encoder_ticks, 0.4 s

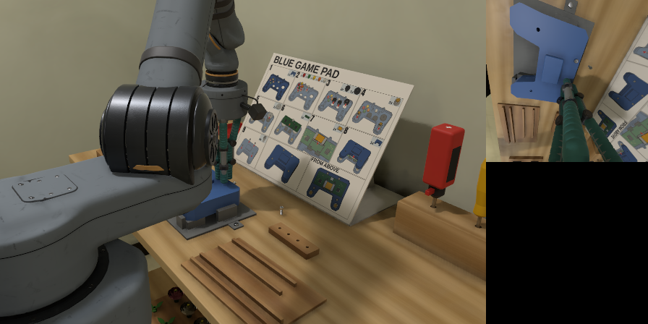R joints 16 -44 42 92 -14 53 -114, 575 157 69, 1 0 -100, 78 63 1, 8. Torso joints 695. Base. Camera -113 -379 486, 75 53 -41, 58 -82 0
2225,1544,2531,3090,1888,2650,748,8,695,0,0,2048

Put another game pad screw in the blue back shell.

2224,1544,2531,3091,1888,2650,748,23,695,0,0,2048
